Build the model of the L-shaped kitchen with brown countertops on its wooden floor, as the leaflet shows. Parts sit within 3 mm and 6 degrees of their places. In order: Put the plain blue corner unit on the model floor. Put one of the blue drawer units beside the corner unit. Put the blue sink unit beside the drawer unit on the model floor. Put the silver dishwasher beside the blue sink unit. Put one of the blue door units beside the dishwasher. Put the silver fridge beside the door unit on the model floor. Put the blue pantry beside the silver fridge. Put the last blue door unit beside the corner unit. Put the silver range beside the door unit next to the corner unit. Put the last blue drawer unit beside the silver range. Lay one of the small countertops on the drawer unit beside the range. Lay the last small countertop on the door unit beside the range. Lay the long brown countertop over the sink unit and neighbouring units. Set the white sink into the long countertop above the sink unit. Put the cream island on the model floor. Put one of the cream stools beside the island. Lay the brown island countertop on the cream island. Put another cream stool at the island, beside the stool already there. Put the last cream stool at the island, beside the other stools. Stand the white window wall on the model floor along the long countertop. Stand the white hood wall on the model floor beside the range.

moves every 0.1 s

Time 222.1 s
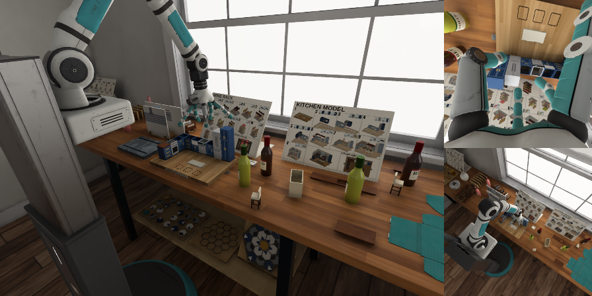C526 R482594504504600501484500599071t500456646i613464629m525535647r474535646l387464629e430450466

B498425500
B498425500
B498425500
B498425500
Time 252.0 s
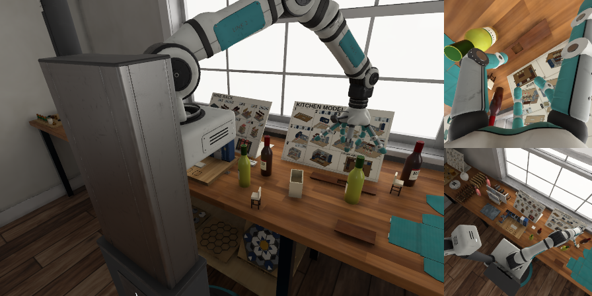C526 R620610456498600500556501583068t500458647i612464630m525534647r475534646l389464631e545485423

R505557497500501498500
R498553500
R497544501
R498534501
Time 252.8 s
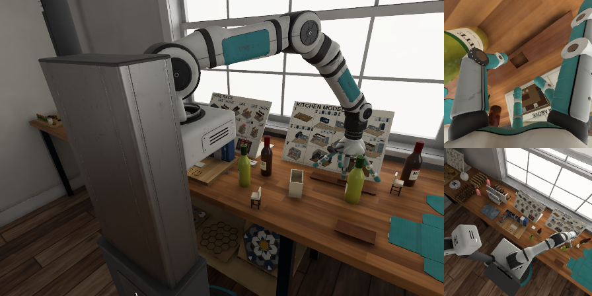C526 R621637456500600500556500583068t500458647i612464630m525534647r475534646l389464631e551507425

R498499499
hold
R499502500
R497511502500501500500
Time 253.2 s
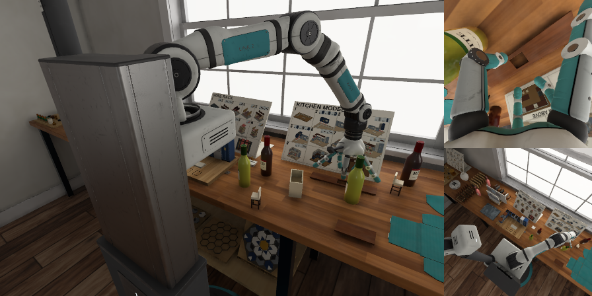C526 R621638456500600500557500582068t500458647i612464630m525534647r475534646l389464631e551507425

R496520503
R497524502
R498523500t500503500i501500499m498498500r502498500
R498519500t500507500m496495500r504496500
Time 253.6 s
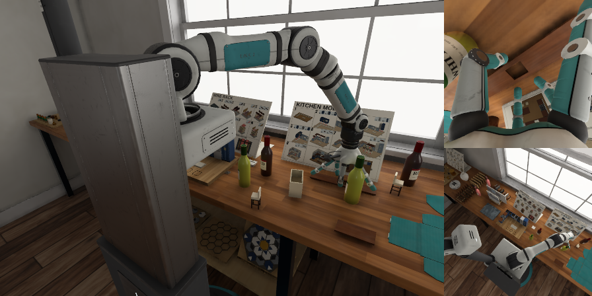C526 R620648457500600500557501582065t500460647i611464631m524533647r476533646l389464631e552515426

R499512500t500510500m494492500r505493500
R499505500t500506500m494491500r506492500
Ri502499498m497495500r503496500
Rt500503499m499498499r500500499l499500499
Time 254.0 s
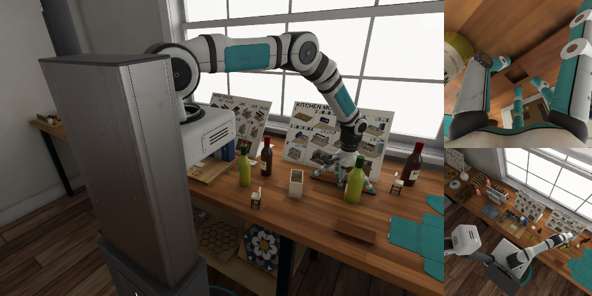C526 R620651457500600500557500582052t500465647i611464631m520527648r480528647l389464631e552518426

Rt500506498i500499500m498498498r500499499l501500500
Ri498501502l502501502
Rt500506498i497501503m498496498r501497499l502501502
R499499499i496501503m499495499l501500501
hold
R498499500
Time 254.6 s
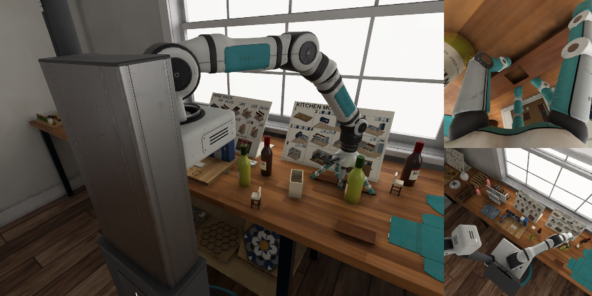C526 R620651457500600500557500582052t500467647i607465634m519528647r480528646l392465634e552518426

Ri496502503l501500501
Ri495502504
hold
hold
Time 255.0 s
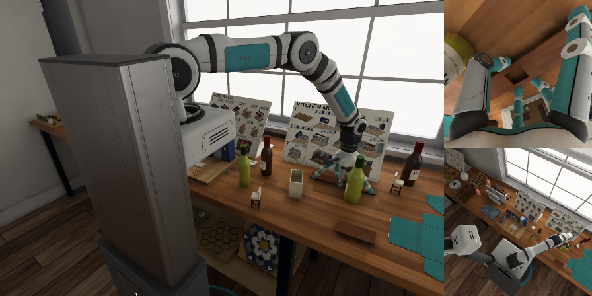C526 R620651457500600500557500582052t500467647i603467637m519528647r480528646l393465634e552518426

R499491500
R499481500
R499470500
R499463499
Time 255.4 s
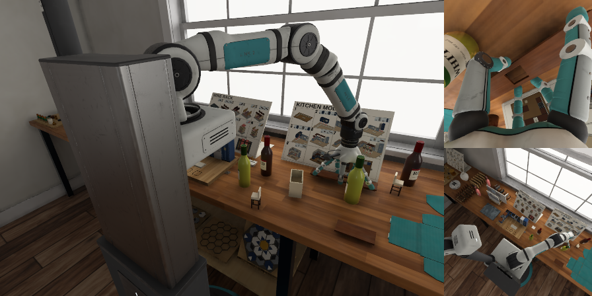C526 R619644457500600500557500582052t500467647i602467638m520528647r480528646l393465634e551512426

R500453499
R499446499
R499440500
R499437500
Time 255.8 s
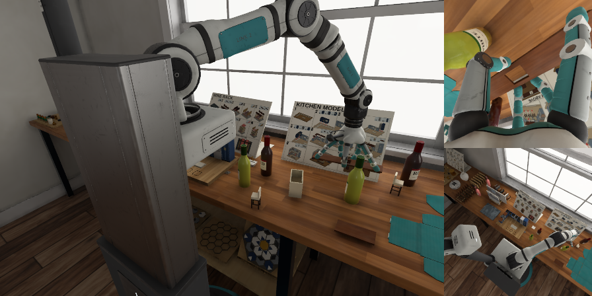C526 R619622457500600500557500582052t500467647i602467638m520528647r480528646l393465634e548494425

R499436500
R495438501500498501500
R482446509500491501500
R467458517500483500500
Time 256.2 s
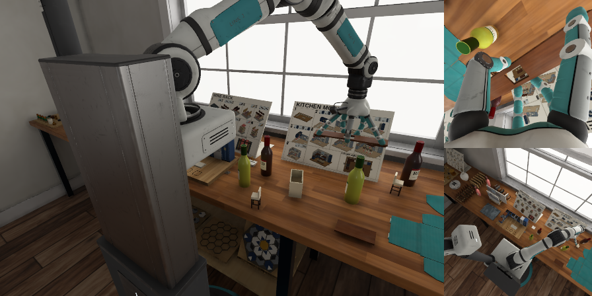C526 R617597458500600500553500585052t500467647i602467638m520528647r480528646l393465634e540476422

R454476525500478500500
R447490528500476501500m500495499r500497500
R444497530500474501500
R444498530500472500500
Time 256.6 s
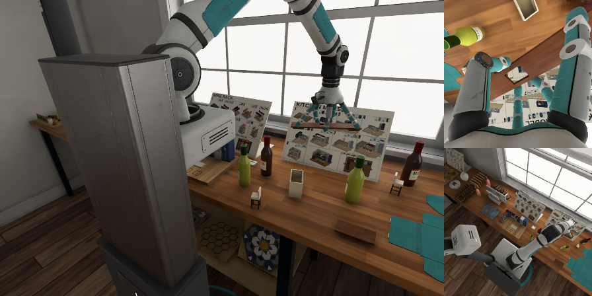C526 R595591470500600500520500598052t500467647i602467638m520528647r480528647l393465634e528464427

R444498529500471500500
R444498528500470501500
R445498529500468501500
R445498529500467500500
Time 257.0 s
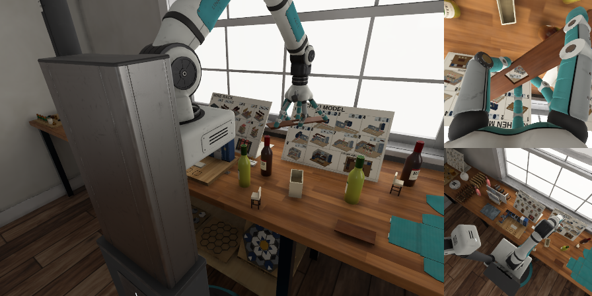C526 R572590484500600500474500597052t500467647i602467638m520528647r480528647l393465634e517458432

R444498529500466500500
R444498529500465501500
R445499529500465501500
R446498529500465501500
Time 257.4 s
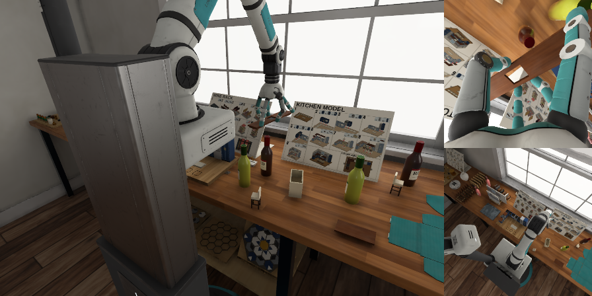C526 R548590497500600499430501571052t500467647i602467638m520528647r480528647l393465634e505455438

R445498528501465501500
R445498528501465501500
R445498528500465501500
R445498529500465501500
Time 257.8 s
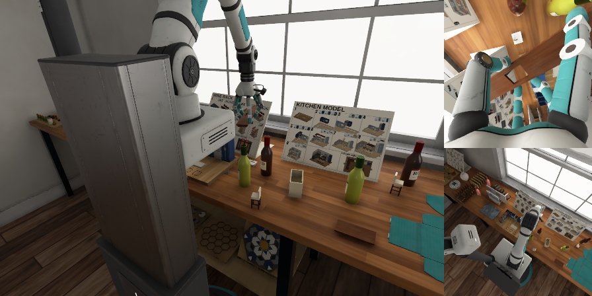C526 R524590510500600499403500526052t500467647i602467638m520528647r480528647l393465634e495455444

R446499529501466501500
R446498529501467500500
R445498528500468500500
R445498528500469501500
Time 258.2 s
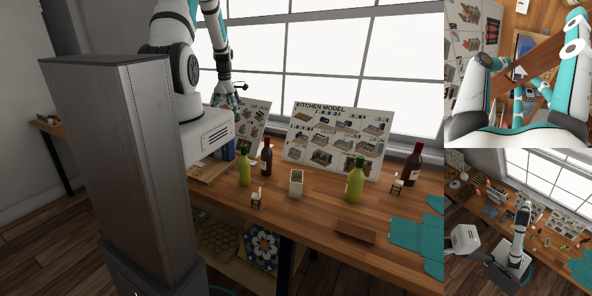C526 R500589523501600499403500476052t500467647i602467638m520528647r480528647l393465634e484457450

R446498529501471501500
R446498528501472501500t500505499r500496499
R445498528500473501500
R447502527500475501500
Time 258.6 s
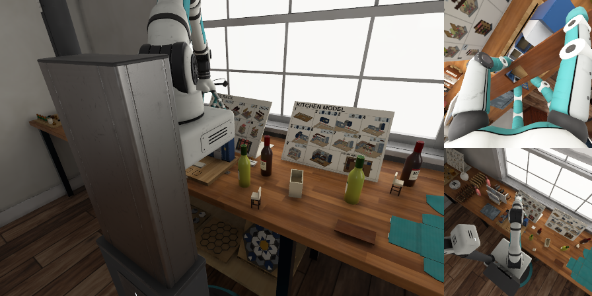C526 R477589536500600499422500437052t500466647i602467638m520527647r480528647l393465634e474463457

R454515524501478501500
R463531519501482501500
R479546510500489500500
R493554503
